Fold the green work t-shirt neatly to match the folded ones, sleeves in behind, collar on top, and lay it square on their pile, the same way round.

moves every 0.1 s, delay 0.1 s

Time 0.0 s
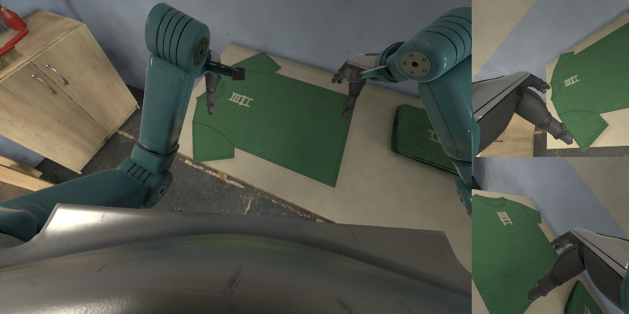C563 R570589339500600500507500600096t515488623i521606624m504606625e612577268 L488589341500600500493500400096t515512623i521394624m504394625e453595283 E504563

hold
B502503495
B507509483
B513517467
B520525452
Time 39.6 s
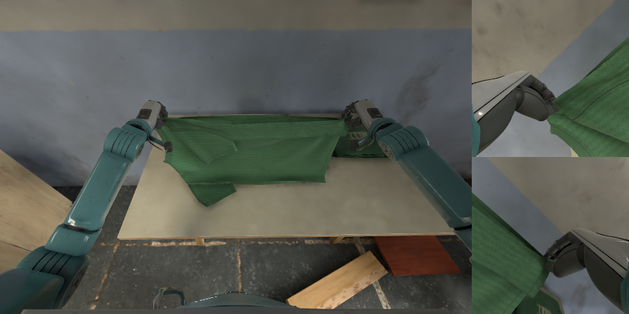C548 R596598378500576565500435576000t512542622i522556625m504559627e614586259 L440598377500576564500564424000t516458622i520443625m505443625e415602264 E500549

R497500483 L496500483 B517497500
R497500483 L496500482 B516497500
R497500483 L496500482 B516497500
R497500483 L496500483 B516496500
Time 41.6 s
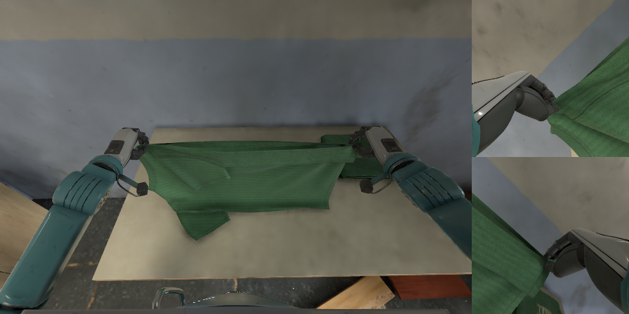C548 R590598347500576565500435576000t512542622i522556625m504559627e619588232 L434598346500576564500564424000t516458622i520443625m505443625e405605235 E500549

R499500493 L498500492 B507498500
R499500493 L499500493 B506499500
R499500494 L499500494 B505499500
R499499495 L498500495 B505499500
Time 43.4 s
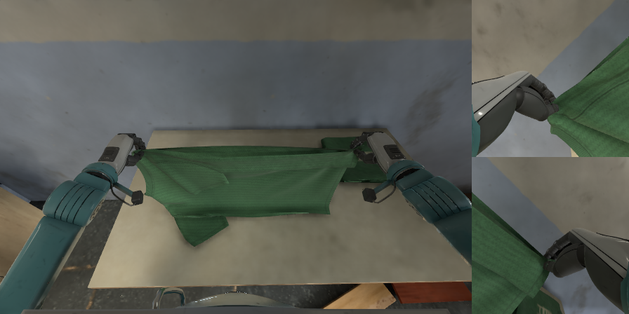C548 R589598343500576565499435576000t513542622i522556625m504559627e619589228 L433598342500577564500564423000t516458622i520443625m505443625e404604231 E500549

Re503501501 L500499500e498503503
Re505504502 Le496507505
R501499500e506506503 Le495511507
Re508507504 Le495513509
Re509507506 Le494514511
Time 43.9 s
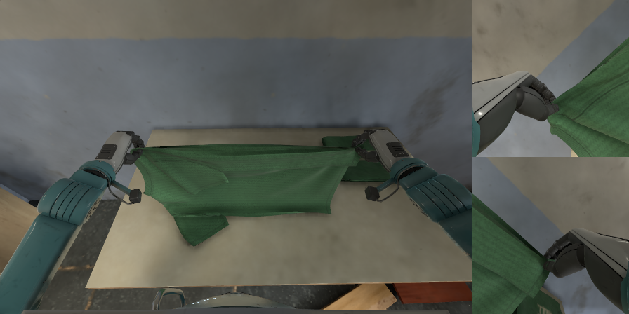C548 R589594342500576565499435576000t513542622i522556625m504559627e621587228 L433594341500577564500564423000t516458622i520443625m505443625e402604233 E500549

Re509508506 Le493515513
Re509508506 Le493515513
Re509508506 Le494515514
R500500500e508507506 Le494513513
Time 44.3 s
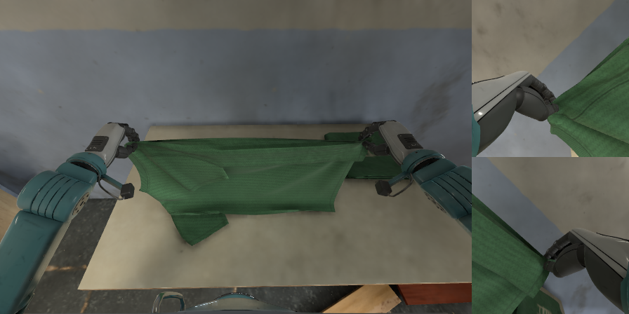C548 R589586341499576565499435576000t513542622i522556625m504559627e625582229 L433586339500577564500564423000t516458622i520443625m505443625e400602236 E500549

Re506506505 Le495511511
Re505505504 L500500500e497509509
L499501500e498506505
Le499503502
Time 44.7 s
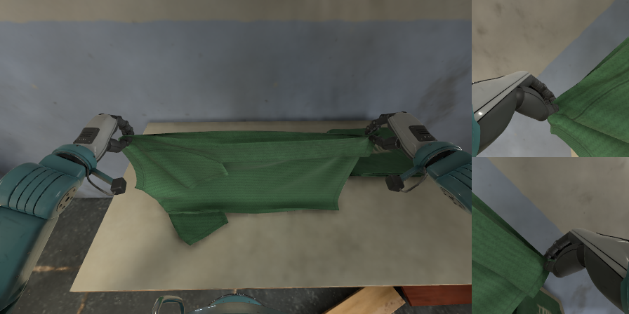C548 R589580339500576564499436576000t513542622i522556625m504559627e627578229 L433580337500577564500564423000t516458622i520443625m505443625e398600239 E500549

hold
hold
hold
hold
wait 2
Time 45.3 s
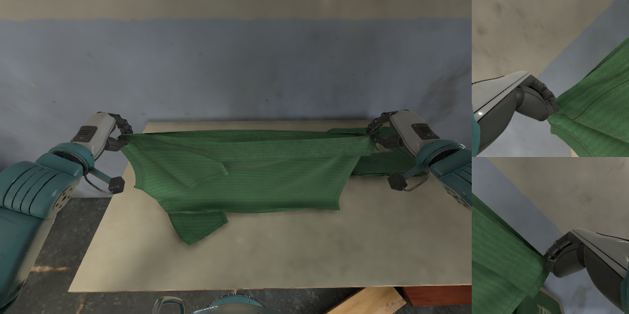C548 R589579339500576565499435576000t513542622i522556625m504559627e627578229 L433579337500577564500564423000t516458622i520443625m505443625e398600239 E500549

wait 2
R500504504499500500500 L500503504499500500500
R500508508497500500500 L500507508497500500500
R500510511496500500500 L500510512496500500500
R501511513496500500500 L500511513496500500500
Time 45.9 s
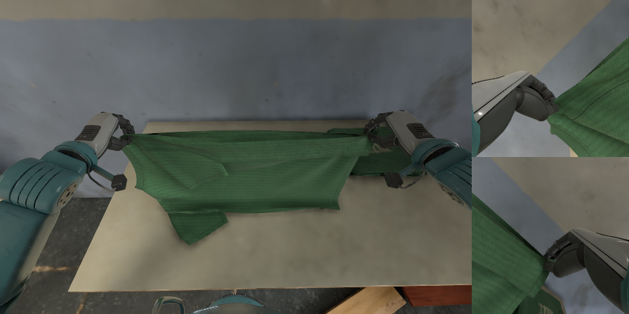C548 R589582342500579562500438579000t513542623i522556625m504559627e627578232 L433582340500579562500562421000t516458622i520443625m505443624e398600241 E500549

R500513515496500500500 L499513514496500500500
R500514516495500500500 L499514516495500500500
R500515517494500500500 L500516518494500500500
R500516518494500500500 L500516519494500500500
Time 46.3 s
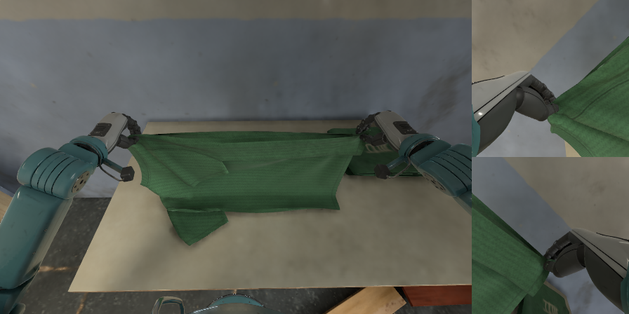C548 R589588348500583556500444583000t513542623i522556625m504559626e626578239 L433588347500583556500556417000t516458622i520443625m505443624e400600246 E500549

R500517519494500500500 L500516519494500500500
R500517519494500500500 L500516519494500500500
R500517519494500500500 L499517519495500500500
R500517518494500500500 L499517519495500500500
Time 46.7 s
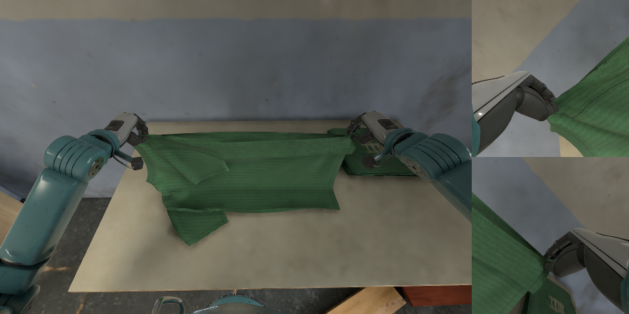C548 R589596356500587548500452587000t513542623i522556625m504559626e623580248 L433596354500587548500548413000t516458623i520443625m505443624e402599253 E500549

R500516517495500500500 L500515518494500500500
R501515517495500500500 L500514517495500500500
R500514515495500500500 L499513515496500500500
R500512513496500500500 L499512513496500500500
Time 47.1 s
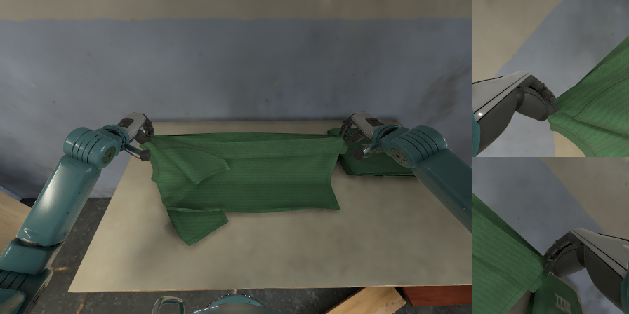C548 R589602363500591542500458591000t513542623i522556625m504559626e619582255 L433602361500591542500542409000t516458623i520443625m505443624e404598259 E500549

R500510511496500500500 L500511511496500500500
R500508510497500500500 L500508510497500500500
R501504506 L500505506
hold
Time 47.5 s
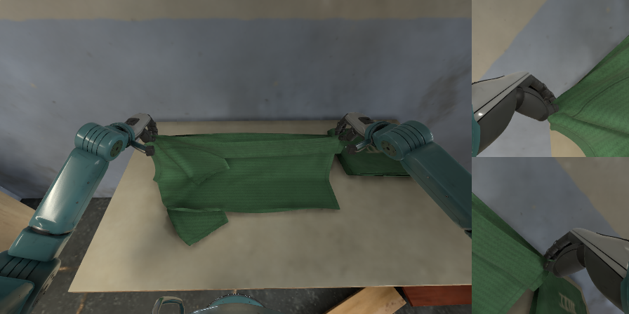C549 R589606367500593538500462593000t513542623i522556625m504559626e616583259 L433606365500593538500538407000t516459623i520443625m505443624e406597262 E500549

R500500499
hold
hold
hold
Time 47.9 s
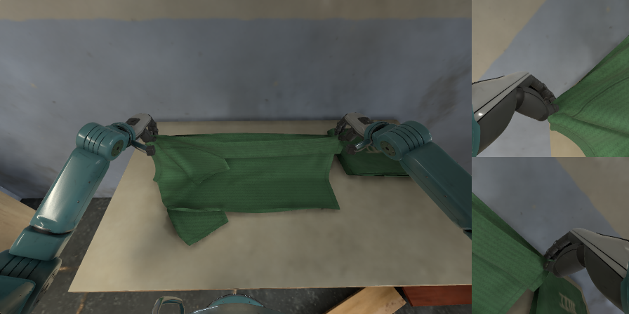C548 R589606367500593538500462593000t512542623i522556625m504559626e616583259 L433606365500593538500538407000t516459623i520443625m505443624e406597262 E500549

hold
hold
R501499500 L499499500
Re503501502 Le497503504
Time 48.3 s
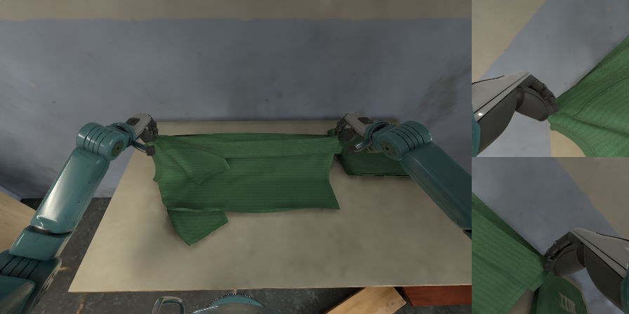C548 R589606367500593538500462593000t513542623i522556625m504559626e617583259 L433606365500593538500538407000t516459623i520443625m505443624e406597262 E500549

Re504504503 Le496506506
R500500500e504507504 Le497510507
Re505508505 L500498500e498511508
Re505510505 Le497513510
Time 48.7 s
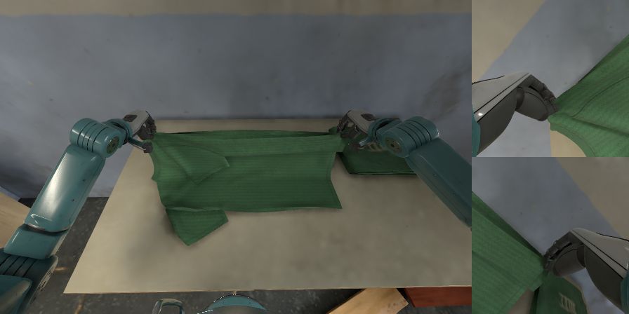C548 R589600365500593538500462593000t513542623i522556625m504559626e618580259 L433600364500593538500538407000t516459623i520443625m505443624e405596263 E500549

Re505512506 Le497514511
Re505513507 Le497514512
Re505513507 Le497515513
Re505513508 Le497515513
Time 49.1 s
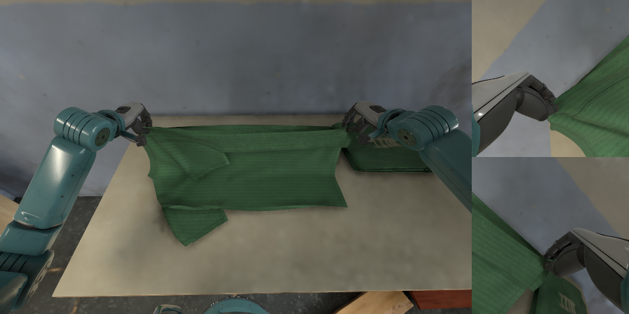C548 R589592362500593538500462593000t513542623i522556625m504559626e620577258 L433591361500593538500538407000t516459623i520443625m505443624e403593265 E500549

Re505512508 Le497514513
Re504512508 Le498513513
Re503511507 Le498512513
Re503510507 L500500500e498511512
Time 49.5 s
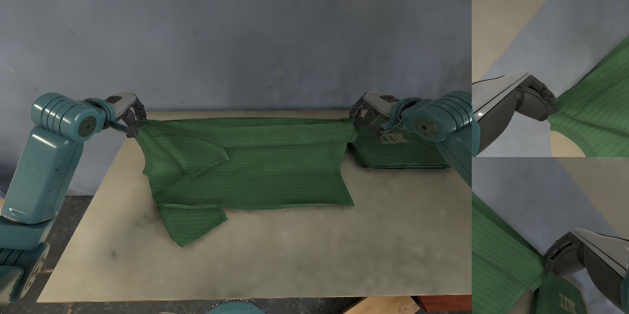C548 R589584359500593538500462593000t513542623i522556625m504559626e622573258 L433584358500593538500538407000t516459623i520443625m505443624e403590266 E500549

Re502508506 Le499509510
R500501500e502507505 L499501501e499507508
Re501505503 Le500505505
L500501500
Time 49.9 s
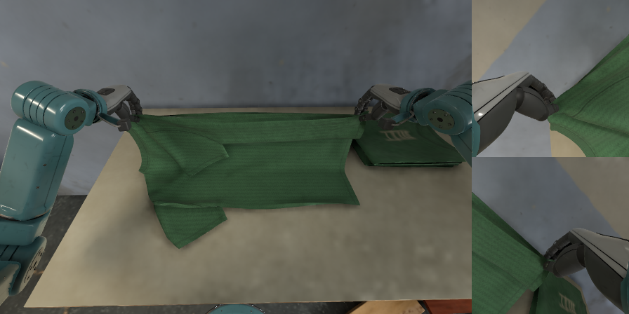C548 R589578357500593538500462593000t513542623i522556625m504559626e623572258 L433578356500593538500538407000t516459623i520443625m505443624e402589268 E500549

hold
hold
R500501500499500500500
hold
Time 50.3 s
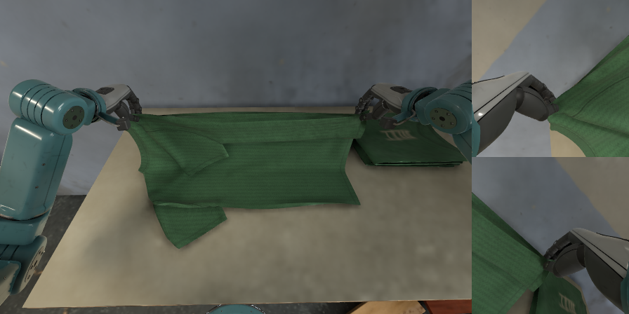C548 R589578357500593538500462593000t513542623i522556625m504559626e623572258 L433578356500593538500538407000t516459623i520443625m505443624e402589268 E500549

hold
hold
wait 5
R501503504 L500502503
R501506507 L499505507
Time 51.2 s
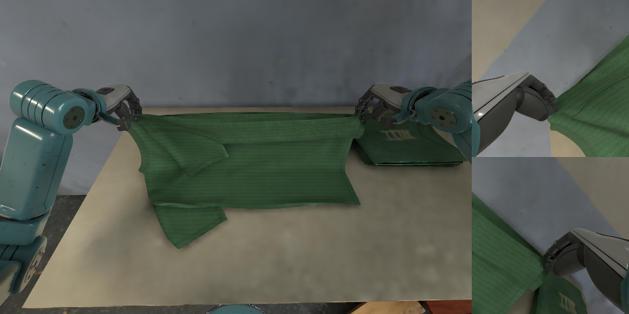C548 R589578357500593537500463593000t513542623i522556625m504559626e623572258 L433578356500593538500538407000t516459623i520443625m505443624e402589268 E500549

R500508510 L499508510
R500509511501500500500 L499509511
R501509512 L500509511
R501510512 L500510512
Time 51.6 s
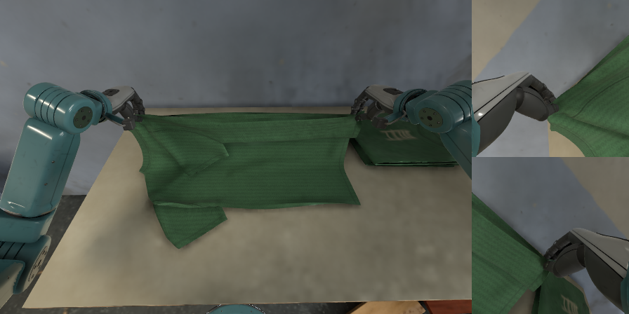C548 R589582362500593538500462593000t513542623i522556625m504559626e620574261 L433582360500593538500538407000t516459623i520443625m505443624e404590269 E500549

R500511513 L500511514501500500500
R500512514501500500500 L500512514
R500512515 L499513515
R500513515 L499513515
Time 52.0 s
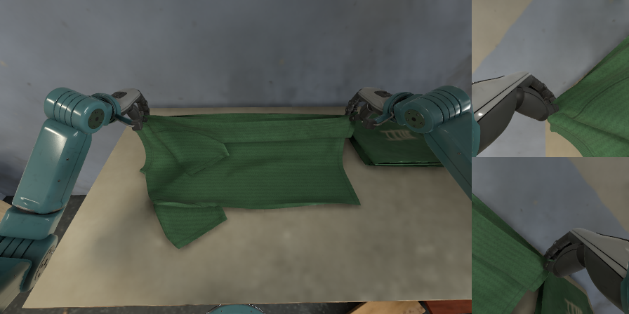C548 R589587368500592539500461592000t513542623i522556625m504559626e617576264 L433587367500592538500538408000t516459623i520443625m505443624e406590270 E500549

R500514516 L499514516501500500500
R500515517501500500500 L500514517
R501515517 L500515517501500500500
R501516517501500500500 L500515517
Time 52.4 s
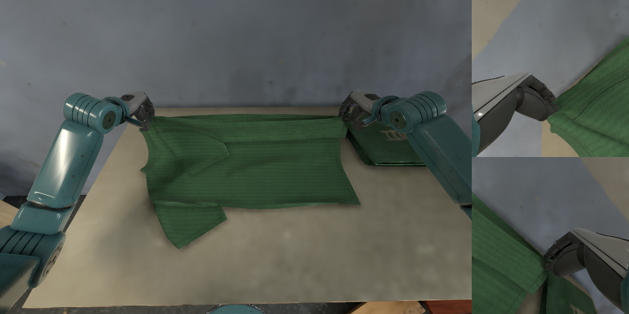C548 R589592374499592539500461592000t513542623i522556625m504559626e614578267 L433592373500592539500539408000t516459623i520443625m505443624e408591271 E500549

R500516518 L500516518501500500500
R500516518501501500500 L500516518
R500516518 L499516518
R500516518 L499516517
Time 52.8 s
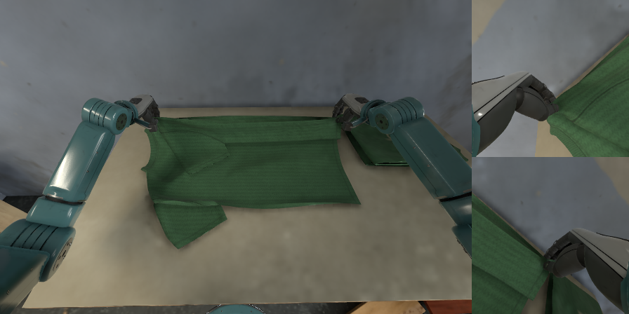C548 R589600383500592540500460592000t512542623i522556625m504559626e607580272 L433600381500592540500540408000t516459623i520443625m505443624e412590275 E500549

R501515518499500499500 L500516517
R501516517 L500516517499499500500
R500515517 L500516517
R500515516499500500500 L499515517499500500500
